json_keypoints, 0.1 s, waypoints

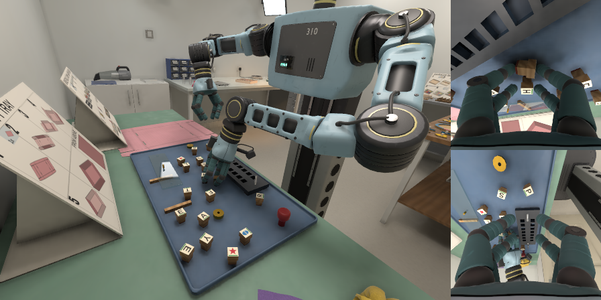R 334 -180 152, 0 34 -94, -100 0 0, 30, tips 19 -23 131, 19 23 131, -19 23 131, -19 -23 131. L 421 14 28, 30 -17 -94, 49 87 0, 28, tips 19 22 131, 19 -22 132, -19 -22 131, -19 22 131. Base. Camera 671 471 374, -49 -75 -44, -85 52 6
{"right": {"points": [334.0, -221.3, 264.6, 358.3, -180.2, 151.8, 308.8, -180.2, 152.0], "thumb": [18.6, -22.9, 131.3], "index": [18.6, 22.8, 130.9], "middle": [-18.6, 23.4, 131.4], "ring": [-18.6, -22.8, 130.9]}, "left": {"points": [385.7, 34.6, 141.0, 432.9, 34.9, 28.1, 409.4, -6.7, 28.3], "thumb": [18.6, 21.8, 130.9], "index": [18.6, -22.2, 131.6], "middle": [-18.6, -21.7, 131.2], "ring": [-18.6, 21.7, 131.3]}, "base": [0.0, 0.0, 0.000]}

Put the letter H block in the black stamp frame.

{"right": {"points": [333.9, -220.5, 264.8, 358.4, -179.4, 152.0, 308.6, -179.4, 152.1], "thumb": [18.6, -23.1, 131.3], "index": [18.6, 23.5, 131.4], "middle": [-18.6, 23.3, 131.4], "ring": [-18.6, -22.6, 130.9]}, "left": {"points": [385.3, 34.3, 141.4, 427.8, 26.0, 28.6, 414.3, 2.6, 28.5], "thumb": [18.6, 0.8, 122.3], "index": [18.6, 10.0, 116.5], "middle": [-18.6, 10.0, 116.8], "ring": [-18.6, -10.0, 116.8]}, "base": [0.2, 0.5, 0.000]}
